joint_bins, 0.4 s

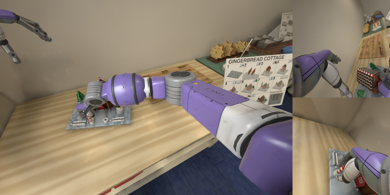R joints 97 15 -88 82 53 -50 35, 556 93 54, -2 4 -100, 75 66 1, 23, tips 15 28 124, 24 66 125, 7 66 125, -10 40 66. L joints 107 32 -39 70 82 -80 -21, 650 151 374, 17 -20 -97, -63 74 -26, 96, tips 15 12 123, 21 -106 124, 4 -106 125, -13 -107 122. Torso joints 427. Base. Camera 161 -34 511, 64 -30 -71, -43 -91 0

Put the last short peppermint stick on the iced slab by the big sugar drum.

150 139 133 149 144 110 135 74 128 126 128 128 130 128 128 130 128 128 128 128 128 128 128 128 128 128 128 255 128 128 128 128 128 128 128 128 128 128 128 128 128 128 128 128
